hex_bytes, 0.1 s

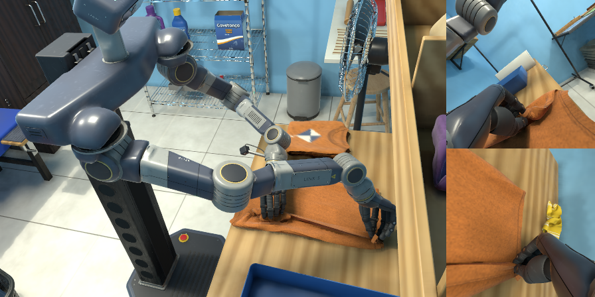R 305 893 622, -3 87 -50, 82 30 48, 0, tips 14 42 124, 22 52 126, 3 50 126, -12 47 122, -28 49 109. L 21 894 721, -11 88 -45, 17 47 87, 0, tips 14 -40 125, 21 -55 127, 2 -55 126, -12 -48 122, -28 -49 110. Base. Camera 922, -8 65 76, 99 12 0

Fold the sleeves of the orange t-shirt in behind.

7FF80C804800800800FFF80080080080080080080080080080080080080080080080080480880A800802FFF800800800800800800800800800800800800800800800800800800
